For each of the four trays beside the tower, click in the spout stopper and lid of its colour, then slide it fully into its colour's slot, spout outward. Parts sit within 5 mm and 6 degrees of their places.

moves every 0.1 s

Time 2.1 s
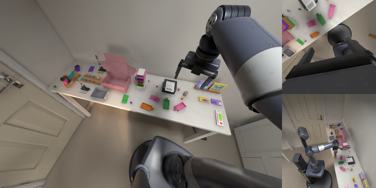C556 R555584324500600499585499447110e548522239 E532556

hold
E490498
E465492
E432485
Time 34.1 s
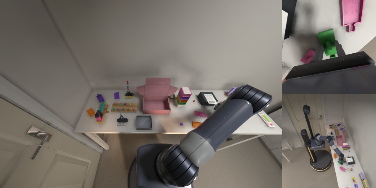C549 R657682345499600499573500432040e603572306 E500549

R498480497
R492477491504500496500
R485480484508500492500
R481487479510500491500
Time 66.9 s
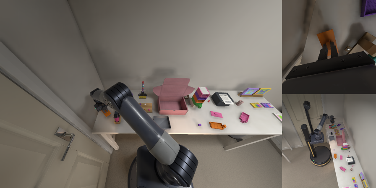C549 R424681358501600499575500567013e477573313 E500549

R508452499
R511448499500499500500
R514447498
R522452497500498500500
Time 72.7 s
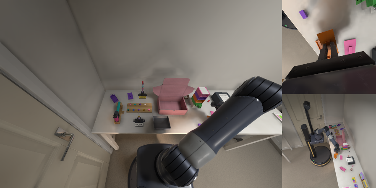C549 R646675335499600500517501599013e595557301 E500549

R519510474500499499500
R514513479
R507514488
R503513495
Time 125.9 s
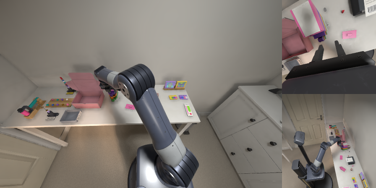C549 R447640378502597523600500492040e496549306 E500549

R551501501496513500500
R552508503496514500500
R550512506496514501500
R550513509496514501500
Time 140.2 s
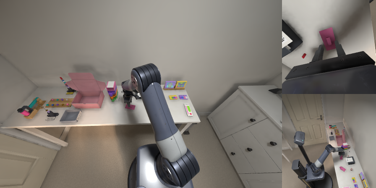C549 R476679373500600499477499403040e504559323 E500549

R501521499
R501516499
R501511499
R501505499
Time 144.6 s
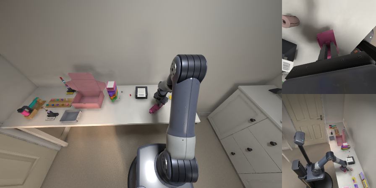C549 R538674368500600499570500429013e539546319 E500549

R477514499
R482517500
R490516500
R497513499
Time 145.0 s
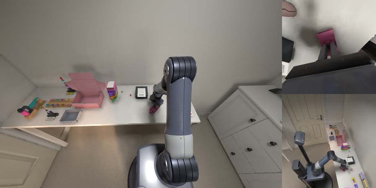C549 R532681368500600499571499429013e535550323 E500549

R500511499
R501511499
R501512499
R501516499
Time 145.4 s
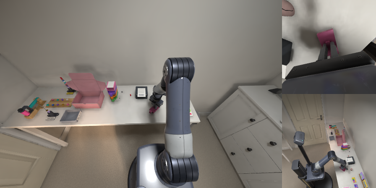C549 R532683369500600499571500429013e534552326 E500549

R501517499
hold
hold
R501508499
R501501499
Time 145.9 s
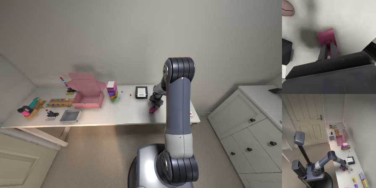C549 R532683368500600499571500429013e535551325 E500549

R501499499
R501499499500500500527
hold
hold
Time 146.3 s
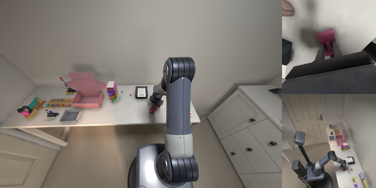C549 R532683368500600499571500429031e535551324 E500549

hold
hold
hold
R500498499
R500489499
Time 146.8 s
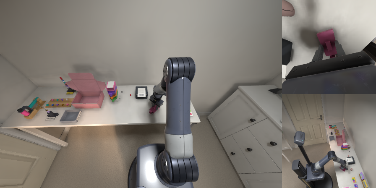C549 R532683368500600499571500429040e535551324 E500549

R499480498501500499500
R492477491504500495500
R485480484508500492500
R482488481509500491500
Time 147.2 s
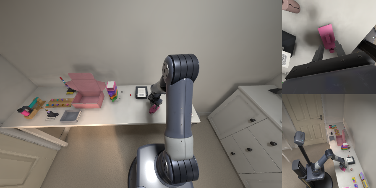C549 R527673364508599508571500429040e528542313 E500549

R482496481509500491500
R486502486508500493500
R491503490505500495500
R496502495
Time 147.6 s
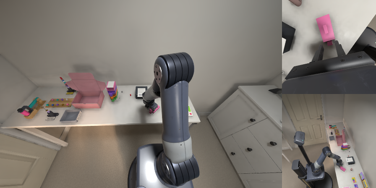C549 R522674358518597517571499429040e523541311 E500549

R499501498501501499500
hold
hold
R501510499
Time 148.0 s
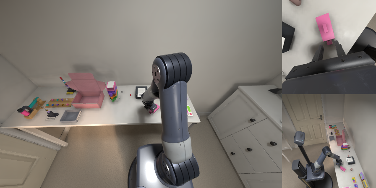C549 R522674358519597518570499429040e522541311 E500549

R502520500
R502523500
R501521500
R500517499
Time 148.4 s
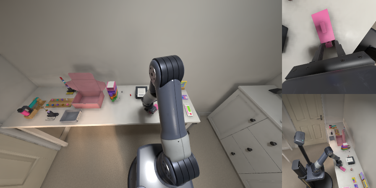C549 R522683358519597517570499429040e520547318 E500549

R500511499
R501505499
hold
hold
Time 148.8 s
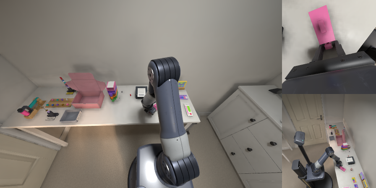C549 R522686358519597517570499429040e520549320 E500549

R500500499500500501460
hold
hold
hold
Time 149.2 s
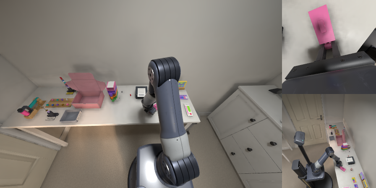C549 R522687358518597517570500429020e520549320 E500549

hold
hold
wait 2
R499486500
R496472500500499500500
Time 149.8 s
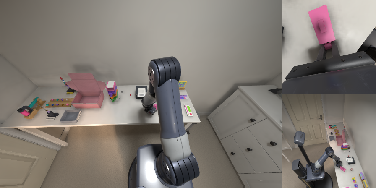C549 R522684358518597517570500429019e520548318 E500549

R485463499500495499500
R473459498500491499500
R465459498500489500500
R461461498500488501500
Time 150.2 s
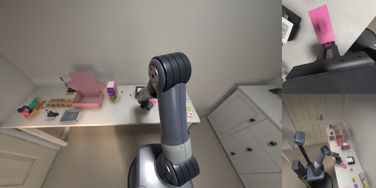C549 R511667358517597520578499438019e519538305 E500549

R457467498500486500500
R452471498500485500500
R450475498500484500500
R449476498500484501500
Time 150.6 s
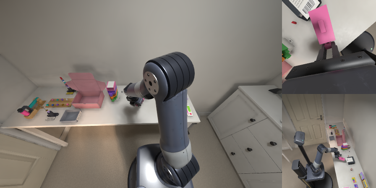C549 R490654357512597523590499457019e515535296 E500549

R449477498500484501500
R450478498500484500500
R449478497500484500500
R449479497500484501500
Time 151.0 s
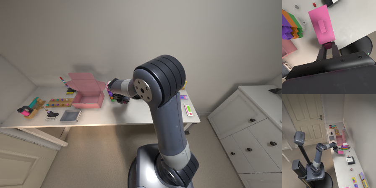C549 R467644357506597525598499480019e509535292 E500549

R452485497500485501500
R456491498500486500500
R469503499500490500500
R483513499500494501500
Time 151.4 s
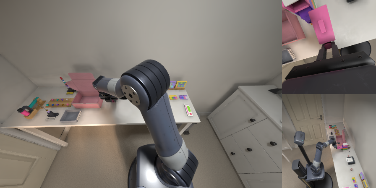C549 R449641356501597525600499500019e502539293 E500549

R494511499
hold
hold
hold
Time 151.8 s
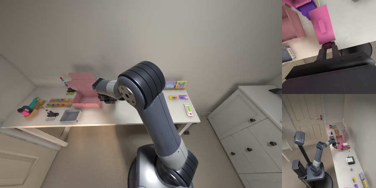C549 R447644356500597525600500502019e500540294 E500549

hold
hold
R502499500
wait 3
R491501501
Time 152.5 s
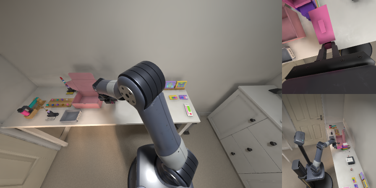C549 R447644356500597525600500502019e500540294 E500549

R480503503
R477504508
R480503513
R488501516
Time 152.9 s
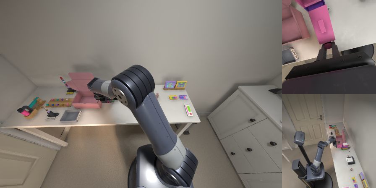C549 R438646359500597525600499502019e494545298 E500549

R496499516
R500498515
R501499513
R502499507
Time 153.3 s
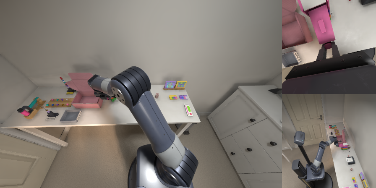C549 R437646366500597525600500502019e493548301 E500549

hold
R501499499
hold
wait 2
R501499507
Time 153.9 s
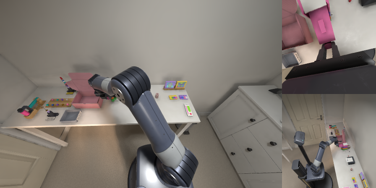C549 R437646367500597525600500502019e493549302 E500549

R501499516
R501500521
R501500522
R501500521
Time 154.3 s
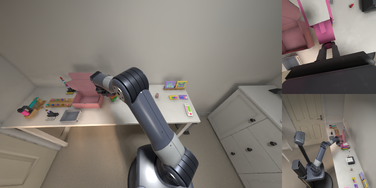C549 R437647375500597525600500502019e492552306 E500549

R501499521
R501499518
R501499514
R501499508
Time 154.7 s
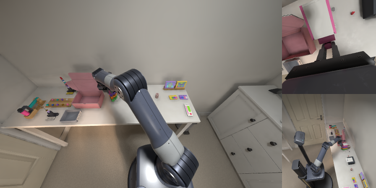C549 R436647383500597525600500502019e491557311 E500549

hold
hold
R502499501
R502499500501499500521
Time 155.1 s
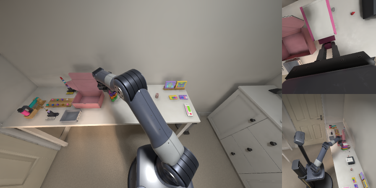C549 R437647383500597525600500503025e491557311 E500549

hold
hold
R500499498
R500498497
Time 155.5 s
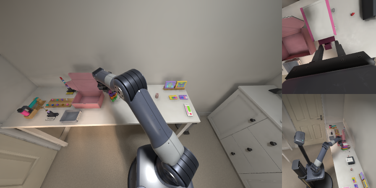C549 R436647383500597525600500503040e491557311 E500549

R501491494
R502482488
R502475480
R501472474
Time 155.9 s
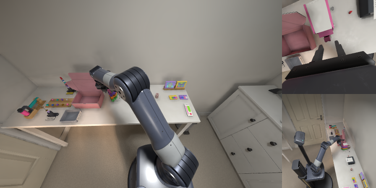C549 R437639377500597525600500503040e493552307 E500549

R501474471
R502478470
R502483476
R502488483
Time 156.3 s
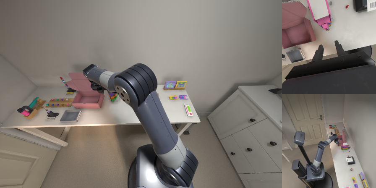C549 R437630366500597525600500503040e497544298 E500549

R501494491
R501498497
hold
hold
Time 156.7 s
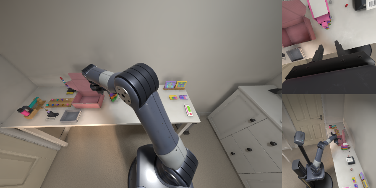C549 R437629365500597525600499503040e497543297 E500549

hold
hold
hold
hold
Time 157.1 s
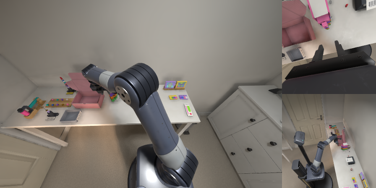C549 R437629365500597525600499503040e497543297 E500549

hold
hold
hold
hold
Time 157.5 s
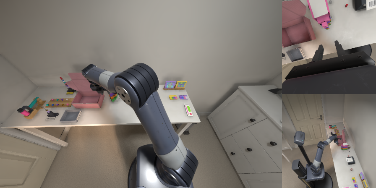C549 R437629365500597525600499503040e497543297 E500549

done
